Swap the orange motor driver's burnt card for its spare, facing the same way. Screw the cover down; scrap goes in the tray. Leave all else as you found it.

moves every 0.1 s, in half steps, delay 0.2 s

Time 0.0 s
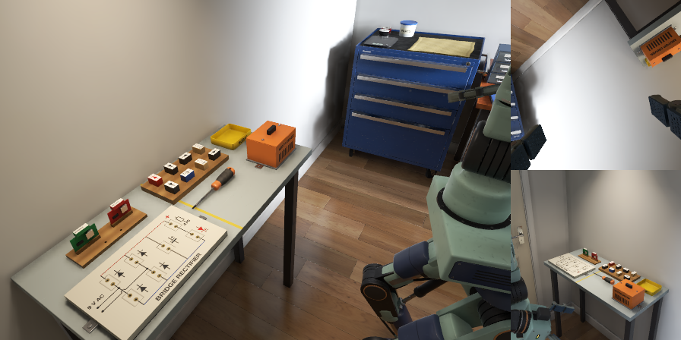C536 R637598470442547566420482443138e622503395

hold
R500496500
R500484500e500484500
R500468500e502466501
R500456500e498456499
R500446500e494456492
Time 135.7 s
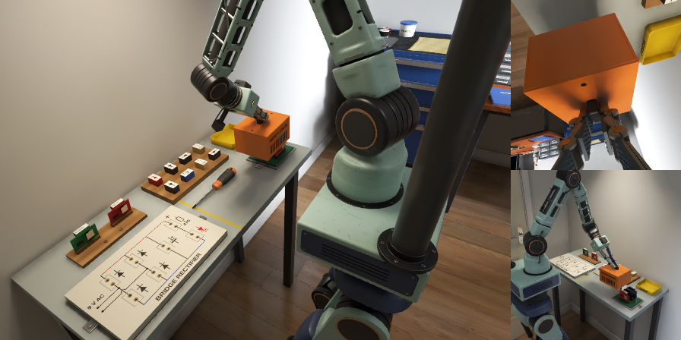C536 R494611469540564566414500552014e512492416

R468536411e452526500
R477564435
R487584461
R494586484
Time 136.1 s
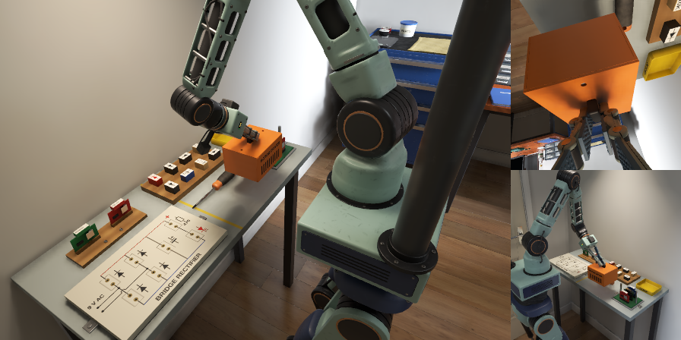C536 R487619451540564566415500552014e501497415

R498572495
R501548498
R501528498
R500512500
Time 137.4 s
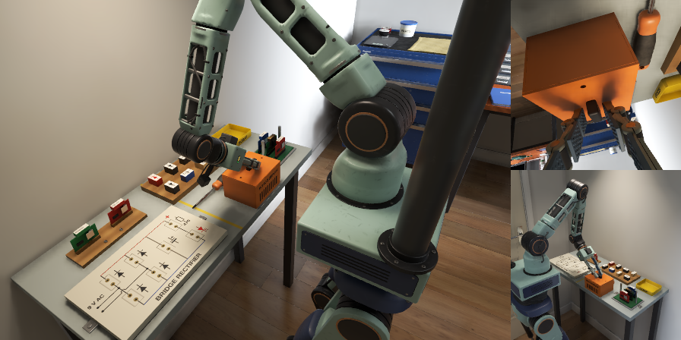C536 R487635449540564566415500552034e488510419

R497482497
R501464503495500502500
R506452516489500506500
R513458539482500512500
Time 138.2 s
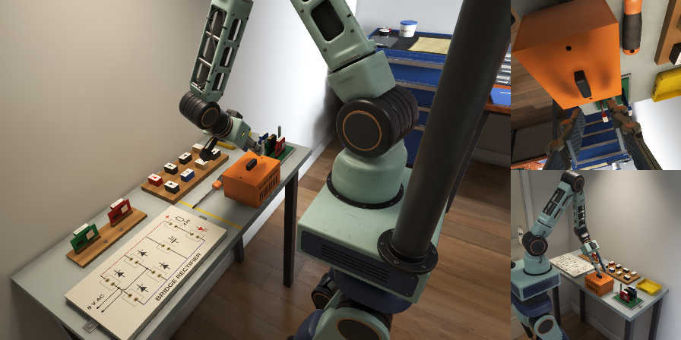C536 R489626456535575557415500552036e506496420

R528500574472500518500
R529500577472500518500
R529500577472500518500
R529500577472498518500
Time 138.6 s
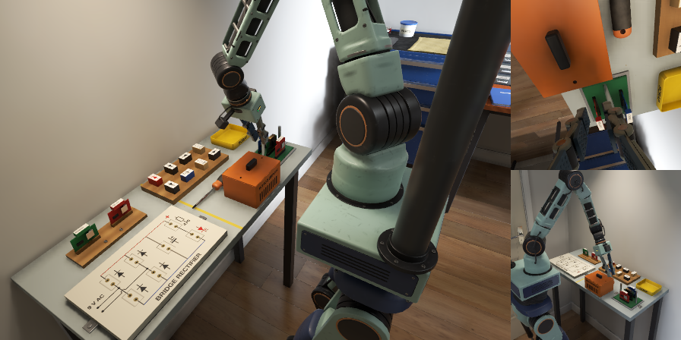C536 R495626471524589538415500553023e525492425

R531502577472498518500
R530506570473500516500
R527512562475500517500
R520518548481498513500
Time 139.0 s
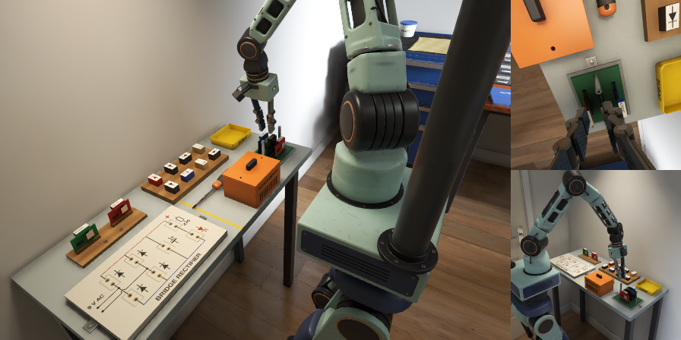C536 R501626488511598517415500553023e540496436

R511518529487498509500
R503514512493500506500
R502506505
hold
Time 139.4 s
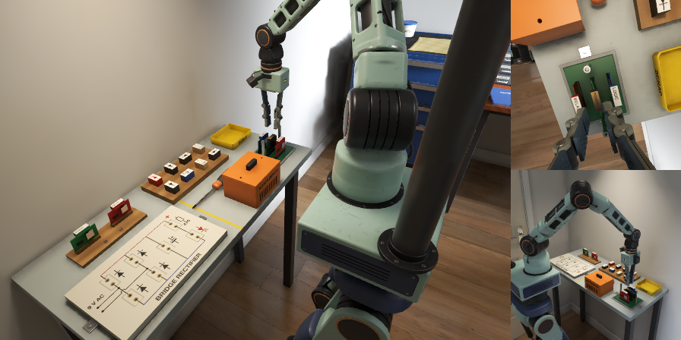C536 R505630499500600500415500553023e552506448

R500500500
hold
R499508497
R497520497500498500500
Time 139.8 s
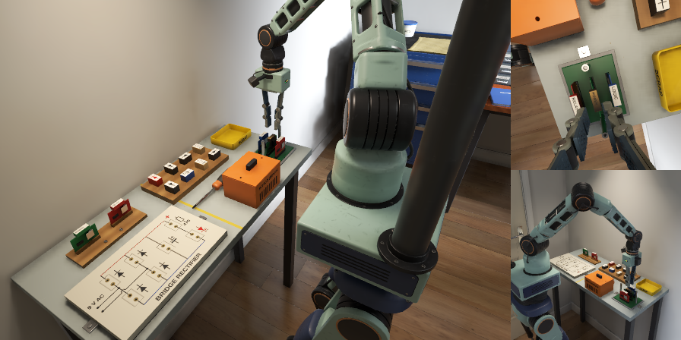C536 R505630499500600500415500553023e552506448

R495534496
R494542495
R495542496e495522520
R499534497e499520517
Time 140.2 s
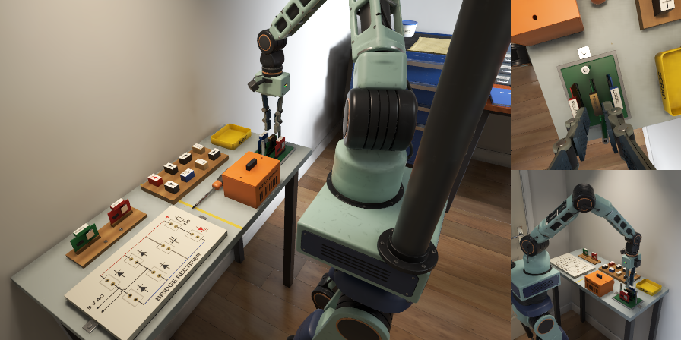C536 R504636498500600500415500552023e551509450

R500522500
R500508500
hold
R500500500500500500477
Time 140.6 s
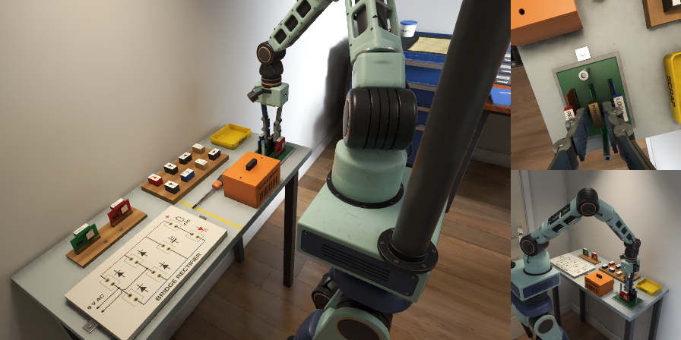C536 R504642498500600500415500552023e551512453

R500500500
hold
hold
hold
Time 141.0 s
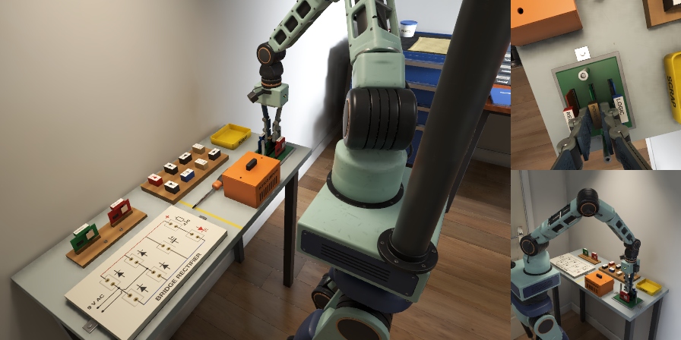C536 R504642498500600500415500552013e551512453

hold
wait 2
R501490498
R501478498
R501458498
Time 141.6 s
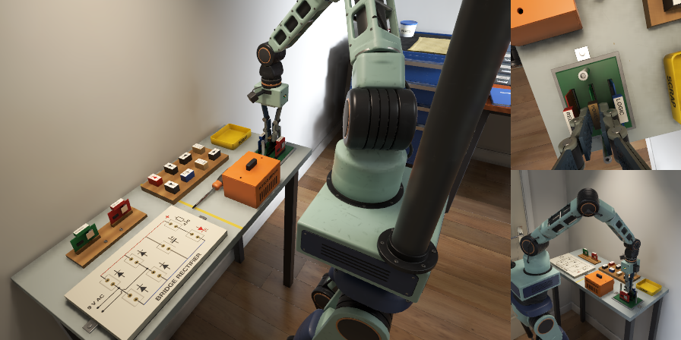C536 R504642498500600500415500552012e551512453

R500446500
R499432502
R497418503499500502500
R480432515506500511500
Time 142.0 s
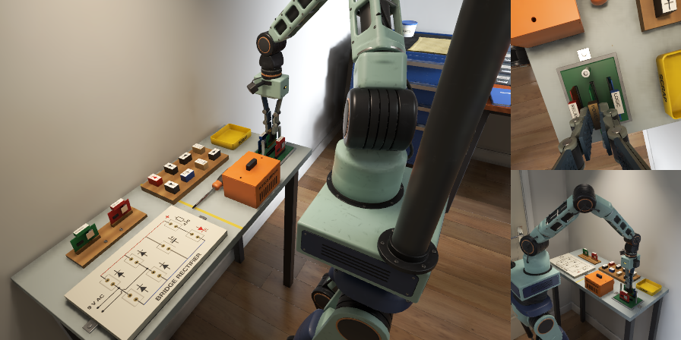C536 R504633498500600500415500552012e552508449

R459464532513500521500
R446486542518500528500
R444496543519500531500
R444500543520500533500
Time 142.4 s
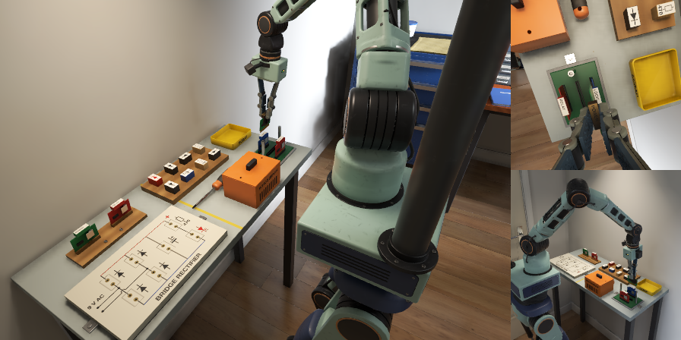C536 R496621504487599508416484552012e556503444

R443504544520498533500
R445508545520500533500
R446512542518500532500
R448522538521500531500
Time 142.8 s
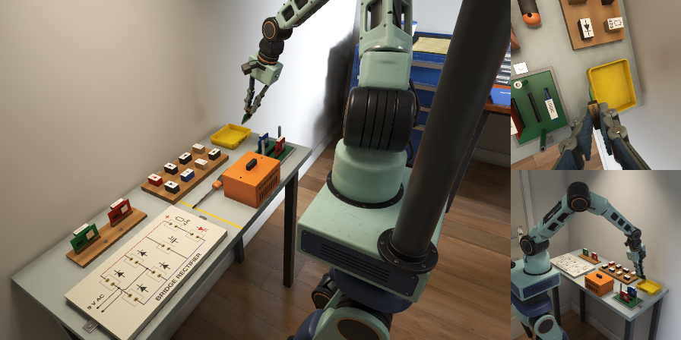C536 R484622513464591522423458547012e560507447

R453532536521500531500
R464542526519500531500
R478548519516500527500
R490542508513500521500
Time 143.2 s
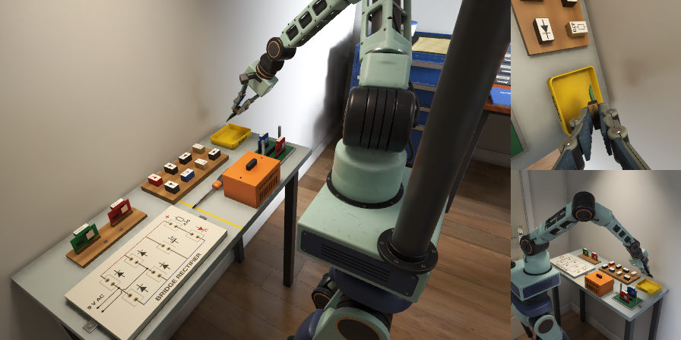C536 R475627520447578532433438541012e563514452

R495530502509500515500
R498514499
hold
hold
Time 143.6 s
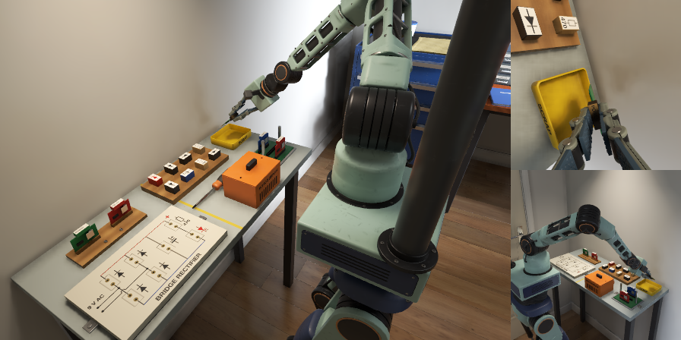C536 R472634522436567538443426535012e568525458

hold
R497518503500498500500
R493538506
R490554508
R490558508
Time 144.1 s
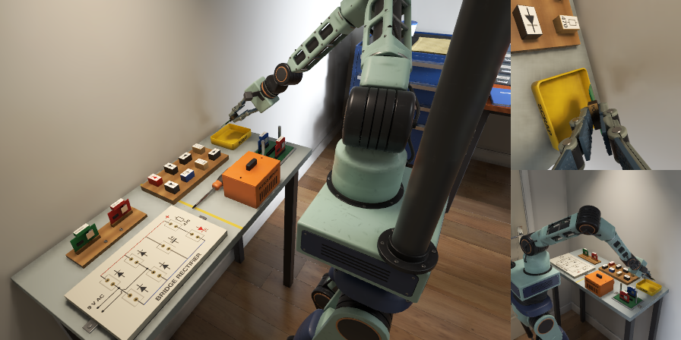C536 R472637522436567538442426535012e568529461

R490548507
R494534504501500498518
R497516503
R499504502500500500500
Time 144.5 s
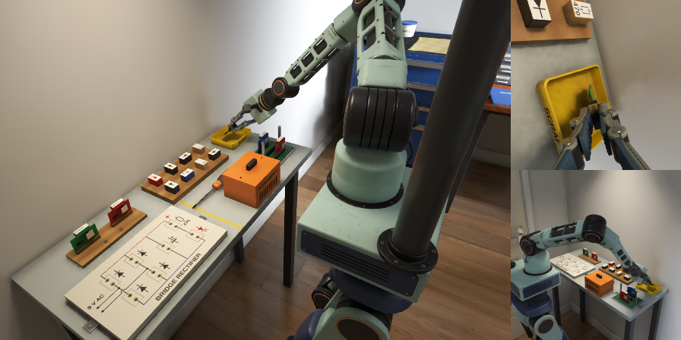C536 R470648524436567538443426534012e564537465

hold
hold
hold
hold
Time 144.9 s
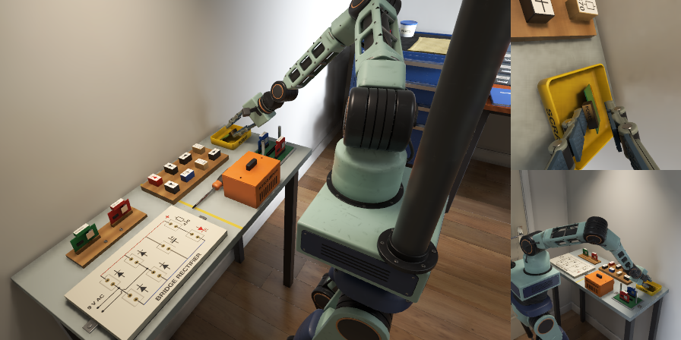C536 R470649524436567538442426534030e564538465

R510486493
R516468488
R517442481499500497500
R507426475496500494500
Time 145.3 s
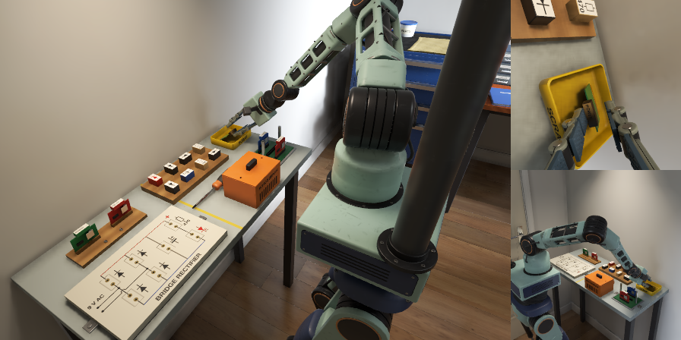C536 R471646523436567538442426534030e566534463

R479430453493500490500
R454448431491498487500
R438474419491498485500
R434490413491500485500
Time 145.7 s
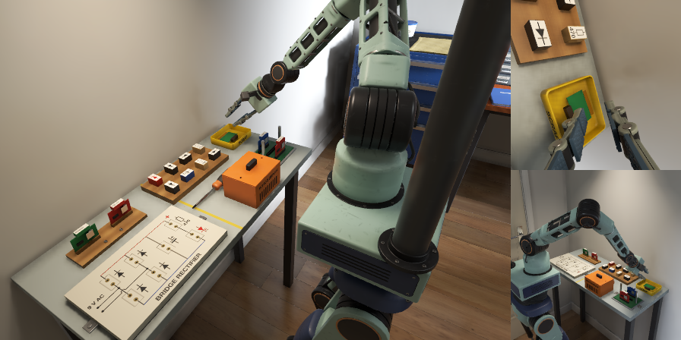C536 R470633515440571536439430537030e563521457

R433496411491500485500
R435500411491500485500
R434500413491500487500
R432500412491500487500
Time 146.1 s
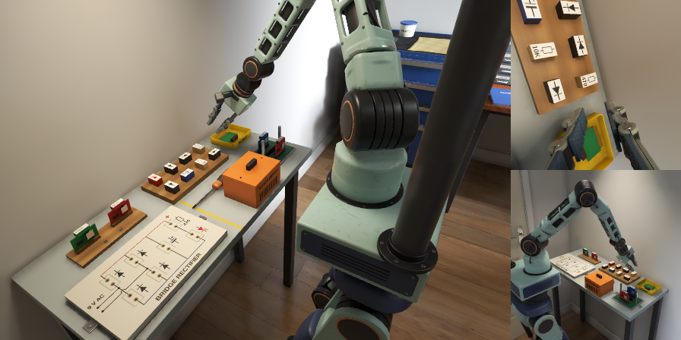C536 R456631497448580531431440540030e539505447

R435502411491500485500
R434500409491500485500
R433500411493500486500
R435500411493500486500
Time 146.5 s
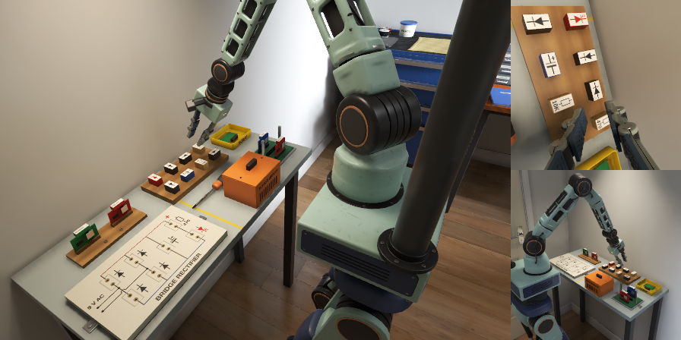C536 R440631475458587525425451545030e513499430

R435500410491500485500
R434500409491500487500e442506439
R435502410491500487500e444512444
R435502411491498487500
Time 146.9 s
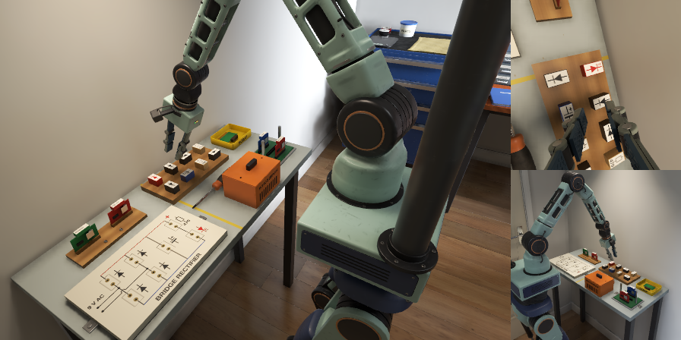C536 R427631456468593519421462548030e499499415

R435502411491498485500
R435502410493500486500
R437500410492500488500
R436500412491500487500
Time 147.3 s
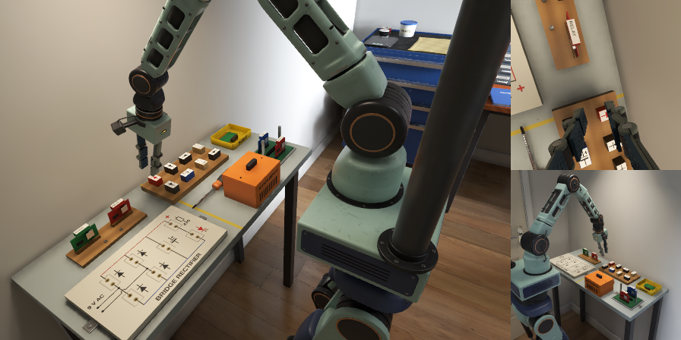C536 R412631437478597514417474550030e488503405

R436500412491500487500
R435502411492500488500
R436500412492500488500
R436500412491500487500
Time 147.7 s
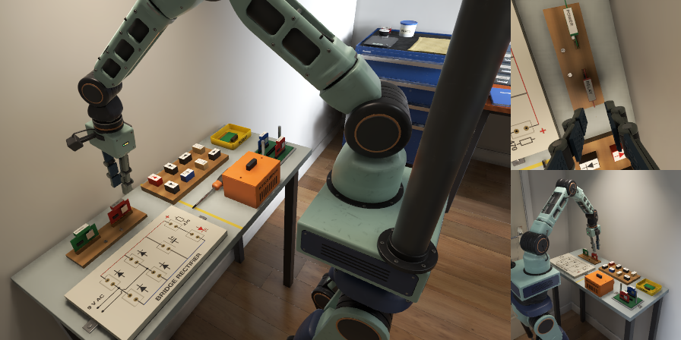C536 R401631420487599508415484551030e481509400

R438502418492500488500
R446502425493500490500
R460500443494500493500
R473500462495500496500
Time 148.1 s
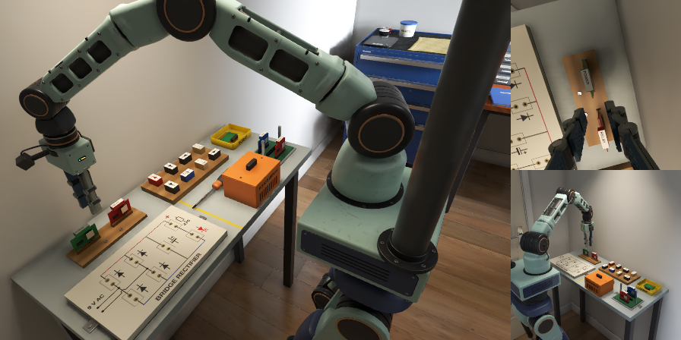C536 R386631400498600502414497552030e467525393

R486500483
hold
hold
hold
